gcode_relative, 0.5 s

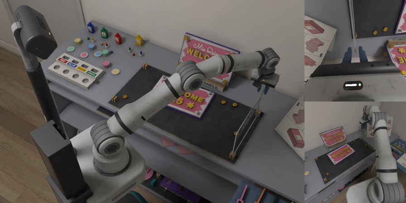R 789 -191 211, 14 4 -99, -30 95 0, 21. Base. Camera -318 -828 1487, 40 54 -74, 77 -63 -5

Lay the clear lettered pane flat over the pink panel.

G91 G1 X7.1 Y2.0 Z-49.4 A0.0 B0.0 C0.0 S17.6
